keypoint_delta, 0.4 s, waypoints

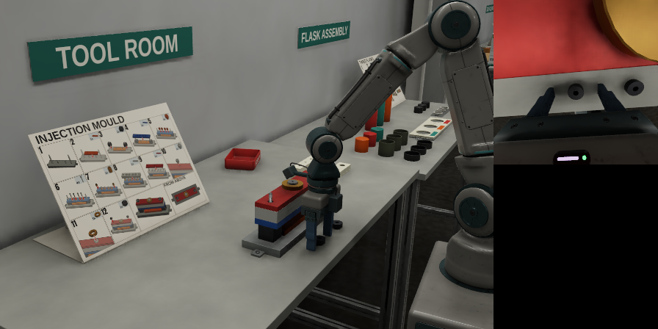R 169 550 1092, 0 100 -1, 54 1 84, 78. Base. Camera 566, 0 32 95, 100 0 0

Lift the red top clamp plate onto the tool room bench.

R495420506541501486461501515 B500500500
